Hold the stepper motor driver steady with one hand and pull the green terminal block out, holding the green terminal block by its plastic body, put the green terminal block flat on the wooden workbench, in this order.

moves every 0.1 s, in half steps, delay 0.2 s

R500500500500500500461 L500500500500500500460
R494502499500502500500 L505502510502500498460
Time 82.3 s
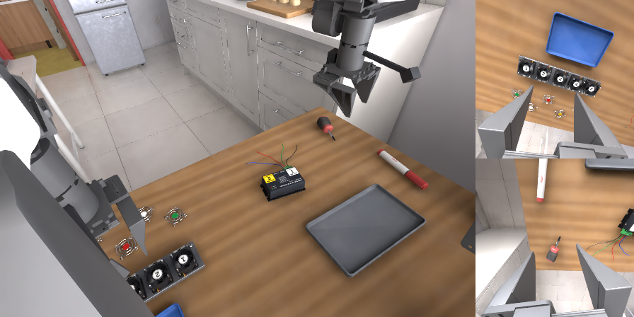C543 R567588382500600500421500439075 L451587290500600501422501437075

R483504496500504500500 L513506527506502495460
R467508489500508500500 L530514557511504491460
R448512483500512500500 L552520591518506484474
R433518477500516500500 L572524615524508477500
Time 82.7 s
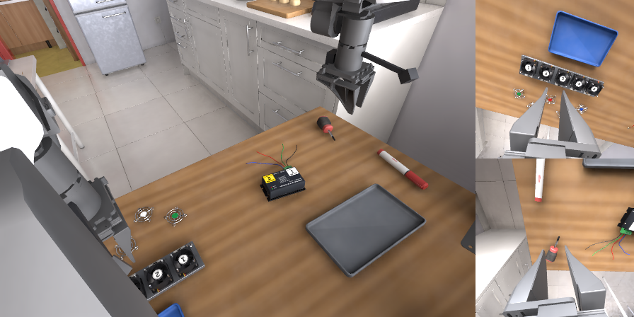C543 R565588382500600500421499439036 L452588293502600503421503438016

R425522472500518500500 L587526626525510473500
R420522464502518500500 L601524626525512469500
R417524458502520500500 L615520621525514467500
R419524454500520500500 L626516608521516466500
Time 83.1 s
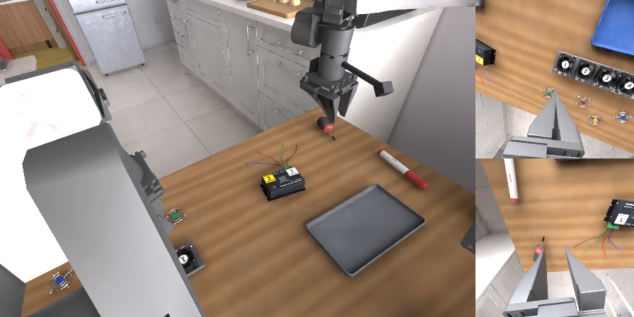C543 R553591377500600499415499447036 L465592313516597516420523445000

R421524452500520500500 L633512597519516466500
R425522451500518500500 L633510585516516464500
R427522451500518500500 L630508575514516464500
R435522452502516500500 L621506562511514469500
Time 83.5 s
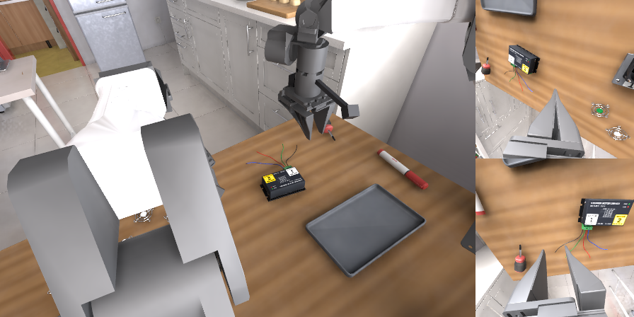C543 R539595368500600500409500458036 L488595333539588526422547457000

R448522459502514500500 L603504546507514473500
R463516470500510500500 L578502530504510479500
R474512481500508500500 L552502519503508486500
R485506489 L529500511501504492500
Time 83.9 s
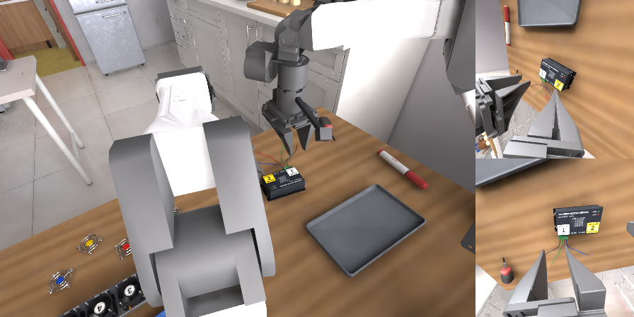C543 R528599360500600500406500466036 L509596344557578527429563468000

R493504495
R496502498 L506500503
hold
hold
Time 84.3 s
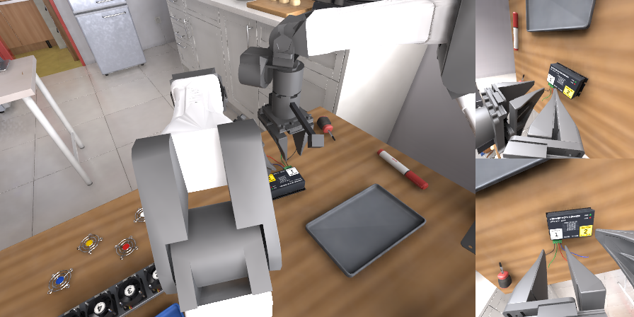C543 R525600358500600500405500469036 L514596345561575526431566470000

R498502502 L504506502
R496502504500502500500 L510512503
R495504509 L519524504
R493508511500504500500 L523534506498498500500
R493512513498506498500 L521536504
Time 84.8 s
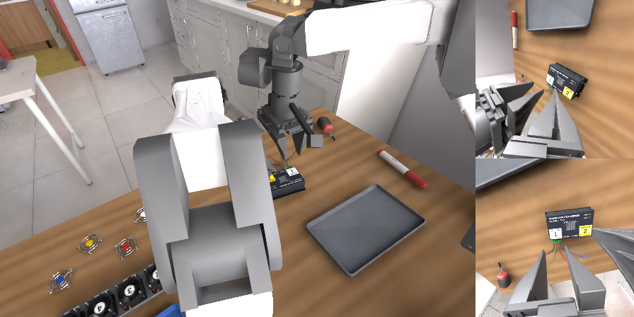C543 R525600358500600500405500469036 L515598346561575526431566470000

R493516515498508498500 L510528503
R493520513498508498500 L504524502
R493524509498508498500 L500522502
R493526507498508500500 L500524502
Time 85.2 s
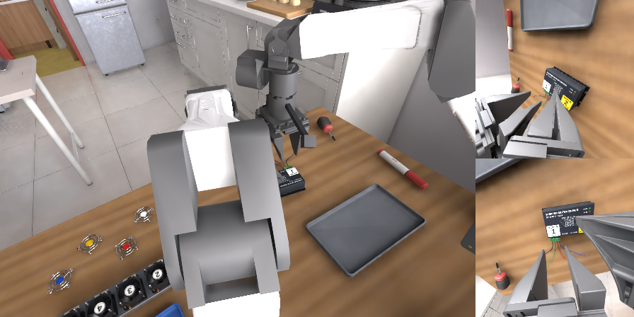C543 R524602361500600499404500473036 L518603346561575526432566469000

R494524505498508500500 L500526502
R496524500498506500500 L496526500498498502500
R498522498 L492522499497500506500
R500520498 L485530495495500515500
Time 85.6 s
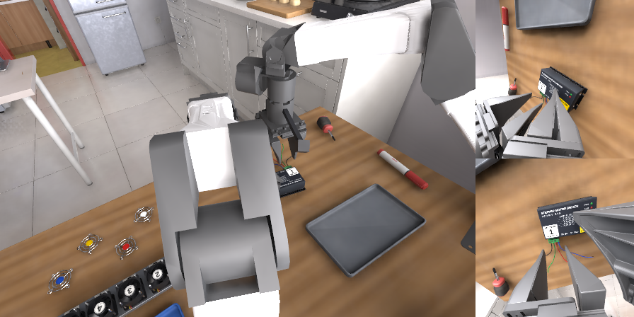C543 R523606362501600498403501477036 L518607346561575526432566469000

R500518498 L473546493494500523500
R498512496 L461564488491500533500
R498506498 L448580483488500541500
L442584482487500546500
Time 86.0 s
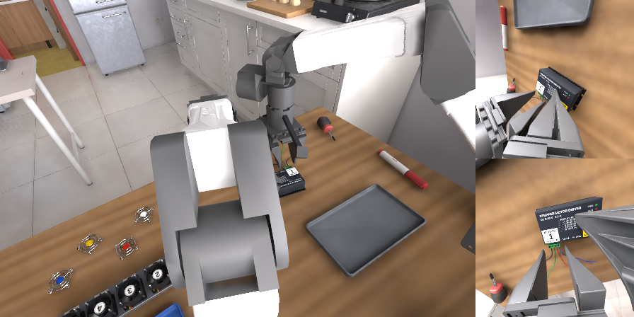C543 R523610361501600498403501477036 L518609346560576526431565469000

R498502498 L442584482
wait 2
R498504496 L435588477485502550500
R499506492498502502494 L429596471483502554500
R499506492 L428596469483502554500
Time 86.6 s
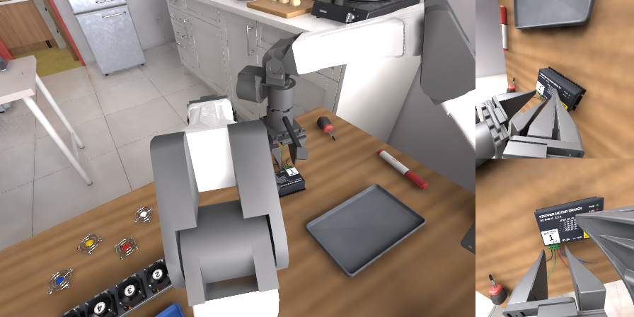C543 R523610361502600498403501477036 L517610346560576525431565468000

hold
R498502496
R498500498
R498498498498500502470
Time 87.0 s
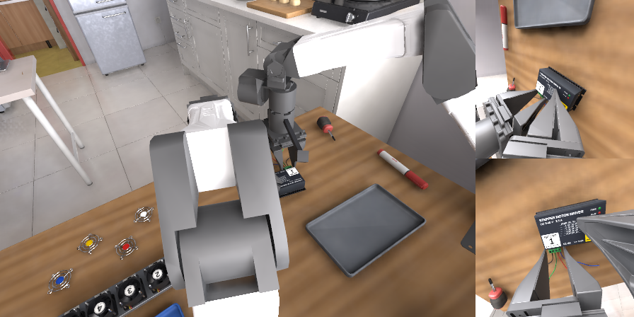C543 R523612360501600497402501478030 L517610346559576525431564467000

hold
R498498498500500502500
L429592471
hold
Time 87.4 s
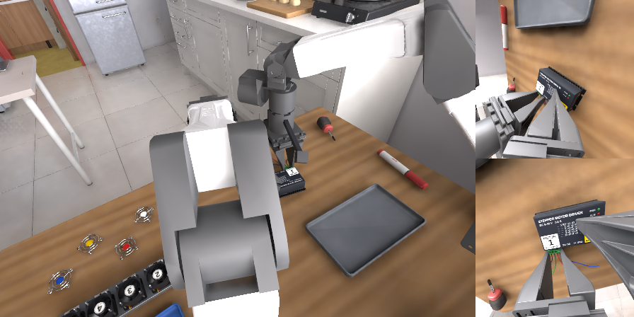C543 R523612360501600497402500478019 L517610346560576525431565467000

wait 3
R494500523510508503500 L430590463479504554500
R491502547522518504500 L431590455475506553500
R487504566533522507500 L432590447471506553500
R483506584539522508500 L434590440469508553500
R484506580537506506500
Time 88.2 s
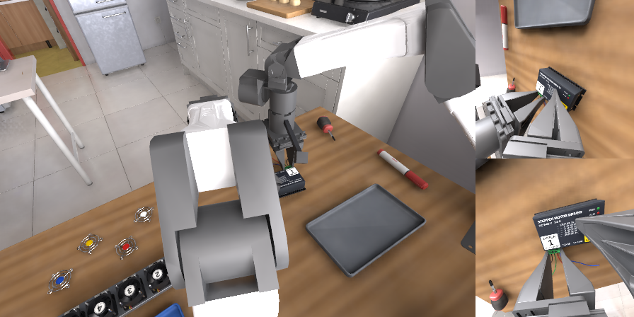C543 R523612361501600499402501482019 L517610345560576524431564467000

R485504570535492504500 L432590441
R486504564530478503500
R488504558528472501500
R489504551526468501500
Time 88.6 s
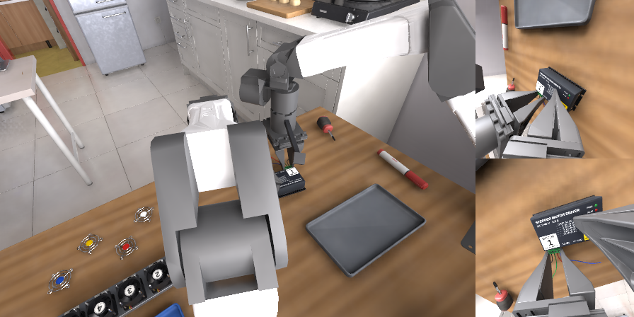C543 R523612362500600500401500485019 L517610345560577523431564466000

R491504549524472502500
R491504553526488501500
R490504559528508503500
R489504566531522505500
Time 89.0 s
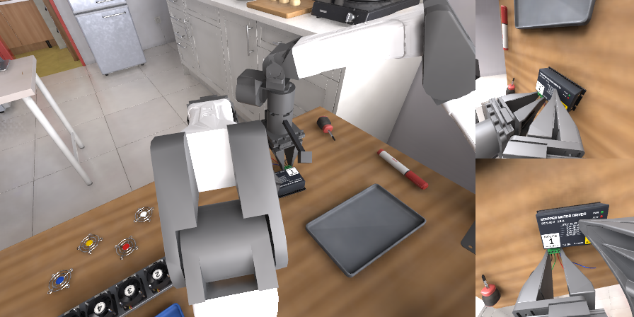C543 R523612362500600500405500469019 L517610345560577524431564466000

R489504571533530507500
R486504576537532508500
R484506580539528508500
R484506580539512506500
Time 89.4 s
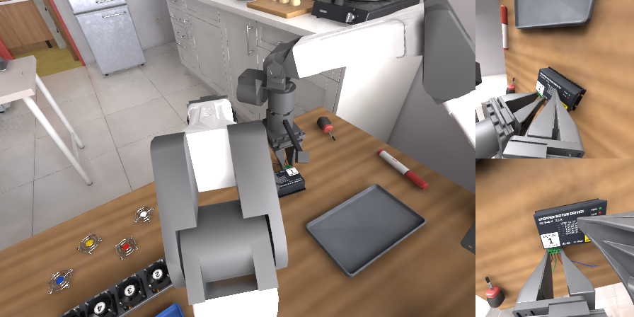C543 R523612362500600500402500479019 L517610345560577524431564466000

R484506578537492504500
R484506576538480502500
R484506576538474502500
R485506574536482502500
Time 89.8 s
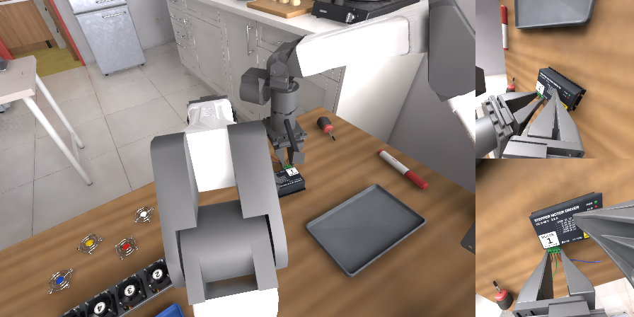C543 R523612363500600501401500486019 L517610345560577524431564466000

hold
R496502522
hold
hold
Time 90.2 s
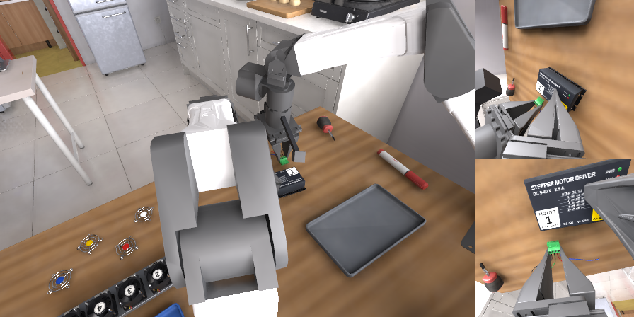C543 R522613370498599514403502475019 L517610345560577524431564466000

hold
hold
R498508504496498502500 L430592449475506553500
R498514504490496505500 L429592459479506554500
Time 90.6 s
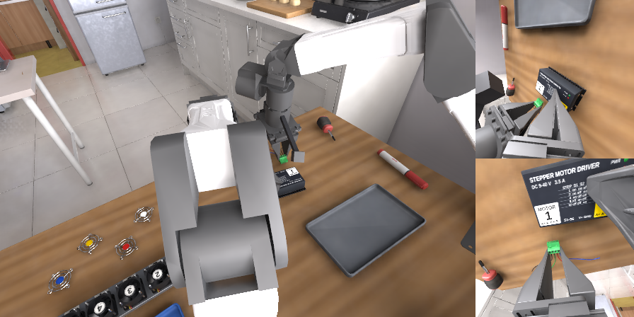C543 R521613372498599516403503475019 L517610345560577524431564466000

R498518502488496505500 L428592467482506556500
R498516500 L427592473486504556500
R498512500 L427592473
hold
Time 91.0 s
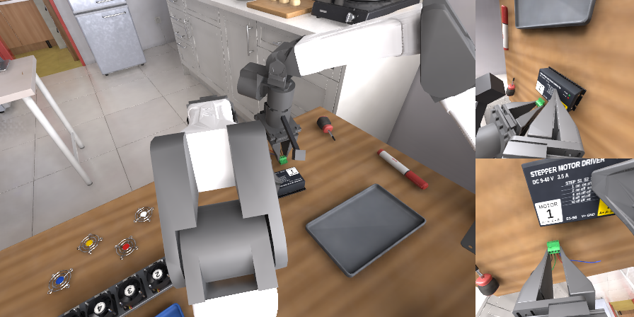C543 R521615372496599511404499473019 L517610346560576524431565466000

hold
R500504500500500500523 L444568482490502543500
L463544492497502528500
R500502500 L480516498501502514500
R498498502 L494492501503502506500
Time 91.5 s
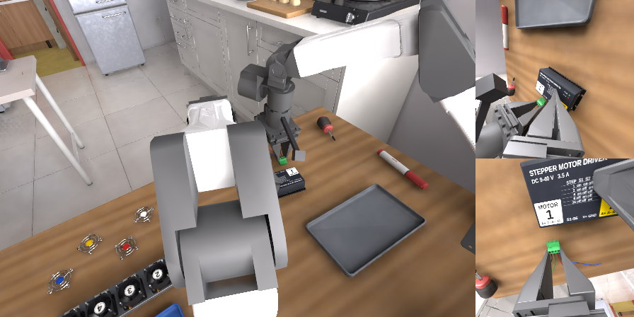C543 R521615372496599511404499473025 L517610346560576525432565467000

R498488502 L496466502502502504500
R498476502500500502500 L494442503
R500458500500500504500 L488428499
R500436500503500506500 L477426494503500506530
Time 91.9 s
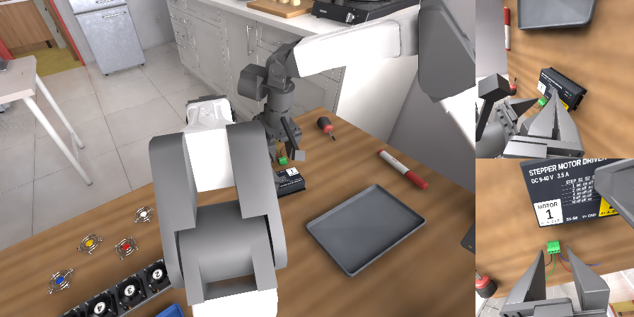C543 R521614372496599511404499473042 L518606346562574526433567468000

R500422500503500508500 L458436484
R500422500503500508500 L441452476
R500438500503498506500 L443470476
R502454500 L460484480
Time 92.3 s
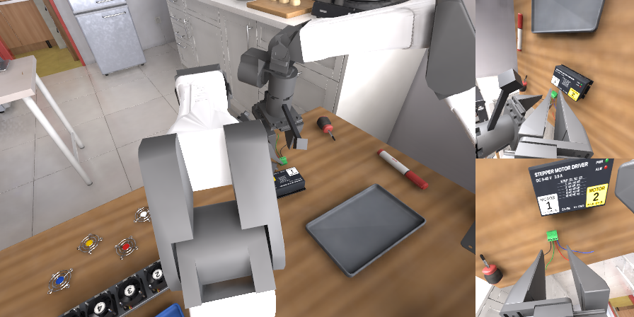C543 R521605372493599512404496473042 L514593346561574527432567469023

R502474500 L477492488
R502486498500500502500 L489494495
hold
hold
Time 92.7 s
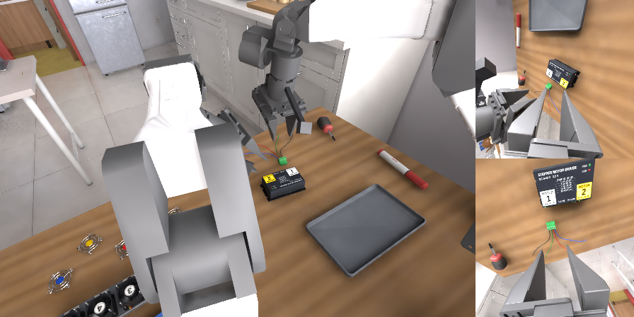C543 R521596372490599513404494473042 L506589342560575527432566469030

hold
hold
hold
hold
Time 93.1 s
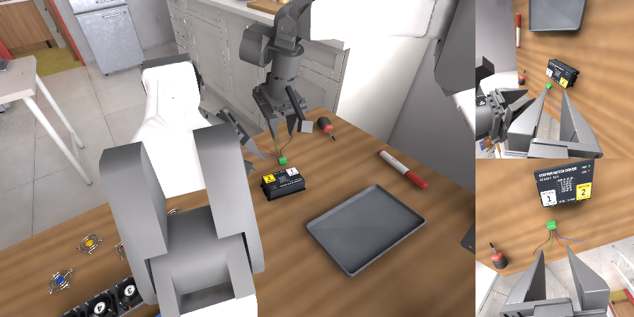C543 R521596372490599514404494473042 L506589342560575527432566469030

hold
hold
hold
hold
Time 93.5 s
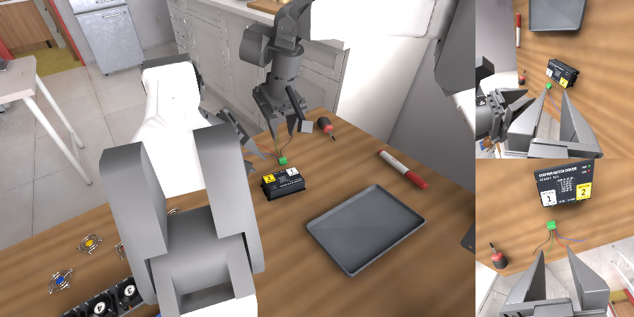C543 R521596372490599514404494473042 L506589342560575527432566469030

hold
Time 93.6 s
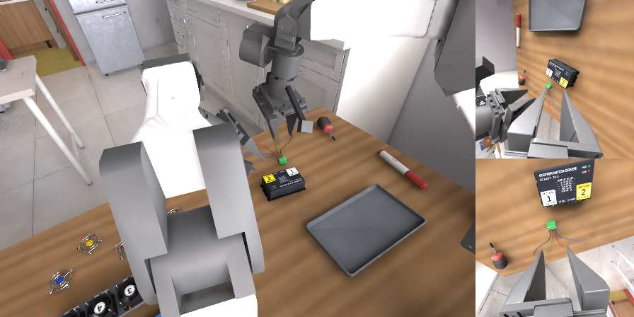C543 R521596372490599514404494473042 L506589342560575527432566469030

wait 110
R498498500
done
